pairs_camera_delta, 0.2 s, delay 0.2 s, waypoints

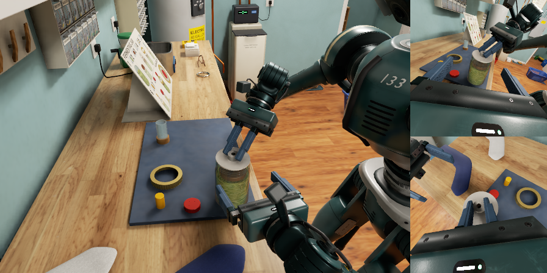R 67 38 719, -47 87 -11, -80 -37 47, 23. L 87 97 607, -31 -42 85, 95 -19 25, 110. Base. Camera 578, -2 -85 -53

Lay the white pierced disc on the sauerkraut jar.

R: position x=+0 y=+4 z=+5 rotation rx=-4.5 ry=+1.2 rz=-1.7 grip=-4 | L: position x=+0 y=-1 z=+0 rotation rx=+0.0 ry=-0.3 rz=-0.1 | base forward=+0 left=+0 turn_left=+0.0
